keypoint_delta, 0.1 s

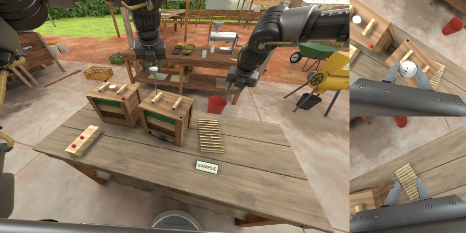R 290 320 501, 8 94 33, 91 6 -41, 40. L -95 220 522, -4 92 38, 100 1 10, 42. Base. Head 3 45. Camera 1480, 0 71 71, 100 0 0

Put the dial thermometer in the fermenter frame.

R500500500 L541523505491500500511501502 B500500500
